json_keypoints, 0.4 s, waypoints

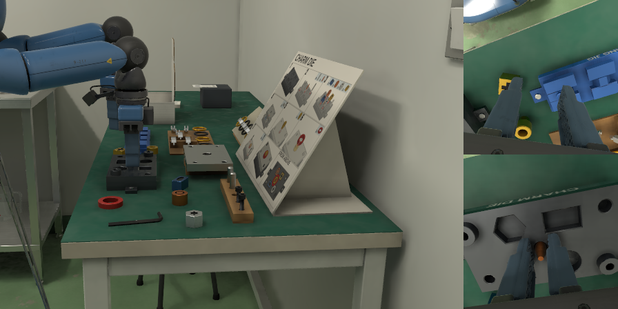R 419 -42 42, 0 0 -100, -1 100 0, 18. L 378 171 78, 1 0 -100, 50 86 1, 41. Base. Camera 489 -1188 361, 12 96 -26, 99 -12 2
{"right": {"points": [418.7, -42.2, 162.3, 419.2, -61.2, 42.3, 419.0, -22.8, 42.4]}, "left": {"points": [377.1, 170.8, 197.8, 393.1, 197.5, 78.0, 362.7, 145.2, 77.6]}, "base": [0.0, 0.0, 0.000]}

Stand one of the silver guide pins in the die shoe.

{"right": {"points": [421.4, -44.3, 185.1, 422.2, -63.1, 65.0, 421.9, -24.7, 65.2]}, "left": {"points": [377.3, 170.8, 197.9, 393.2, 197.6, 78.2, 362.8, 145.2, 77.7]}}
